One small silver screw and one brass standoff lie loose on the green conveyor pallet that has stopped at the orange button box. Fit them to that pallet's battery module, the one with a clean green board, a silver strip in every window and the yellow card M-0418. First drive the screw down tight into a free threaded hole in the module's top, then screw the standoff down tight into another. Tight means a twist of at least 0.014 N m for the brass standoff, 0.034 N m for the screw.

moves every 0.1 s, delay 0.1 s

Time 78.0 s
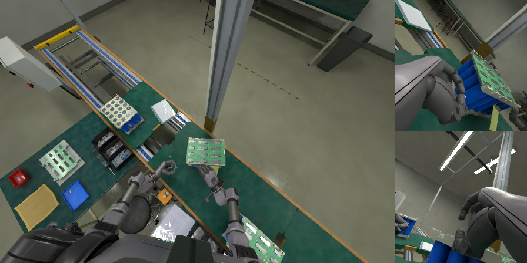C569 R498712273438539568491410542007t516531608i522562609m505543574r489540566l473538559e537652184 L461726275597523499503483401000t515463608i521449610m505456569r488459561l473461555e409648203

R501490505500496503500 L483494511508510512500
R501489506500496503500 L483494511508511512500
R501489506500496503500 L483494511509511512500
R501489506500496503500 L483494511509511511500
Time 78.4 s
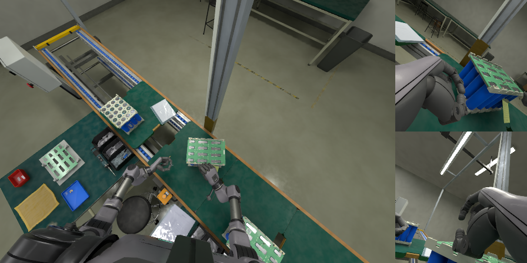C569 R498708275433536565492410542007t516531608i522562609m505543574r489540566l473538559e537652184 L453724279591540488490495401000t515463608i521449610m505456569r488459561l473461555e403646205

R502489506501496503500 L484494510509510512500
R501489506501496503500 L484494511509510512500
R501488506500496502500 L484494510508510512500
R501488506500497502500 L483493511508511512500
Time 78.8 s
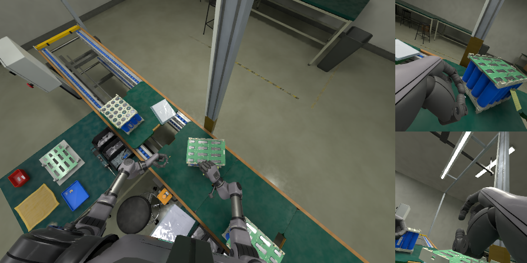C569 R498703277428533561493409541007t516531608i522562609m505543574r489540566l473538559e538652185 L446722283580556482475504403000t515463608i521449610m505456569r488459561l473461555e398644208

R501488506500497502500 L483492510509511512500
R501488505500496502500 L484492510509510512500
R501487506500496502500 L484493509508510512500
R501488506500497502500 L484493509508510512500
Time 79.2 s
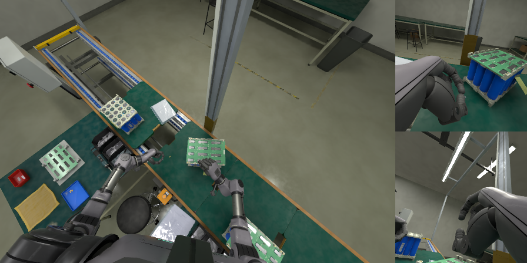C569 R499698279424531557493409541007t516531608i522562609m505543574r489540566l473538559e538652185 L438719287566572478460510409000t515463608i521449610m505456569r488459561l473461555e393642210

R501488506500497502500 L484492510509511512500
R501487505500497502500 L485491509509511512500
R501487505500497502500 L484491509508510512500
R501487504500497502500 L484491508508510512500
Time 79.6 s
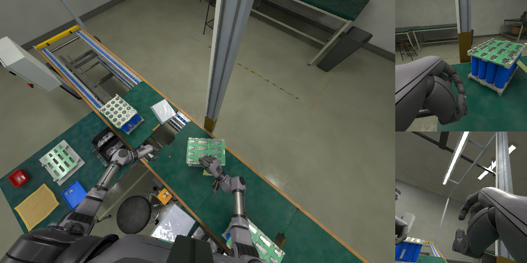C569 R499693281421529553494409541007t516531608i522562609m505543574r489540566l473538559e538652185 L431716291549584479444512418000t515463608i521449609m505456569r488459561l473461555e389639212

R501487504500497502500 L484490508508510513500
R502486504501497502500 L485490508509510513500
R503486503501497502500 L485490508508510512500
R503486503500497502500 L484490508508510512500
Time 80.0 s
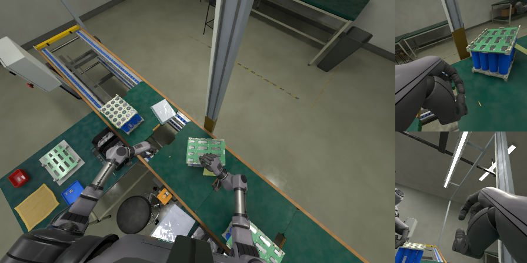C569 R499687283418527550495408540007t516531608i522562609m505543574r489540566l473538559e539652185 L424713294530594484431510428000t515462608i521450609m505456569r488459561l473461555e385637213

R502487502500497502500 L485490508508510512500
R502490502500498502500 L488492505507508509500
R502492501500498502500 L491493504505506507500
L495496502502504504500
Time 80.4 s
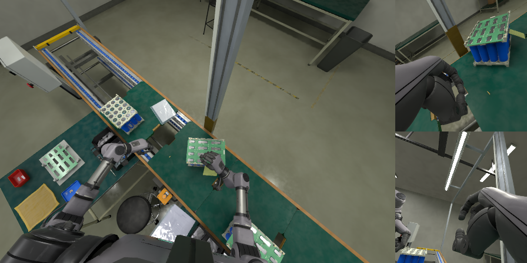C569 R500682284415524547496408540007t516531608i522562609m505543574r489540566l473538559e539653185 L418709297515599491422506438000t515462608i521450609m505456569r488459561l473461555e382634214

R500498500
hold
L500500500
B500500499
B498501495
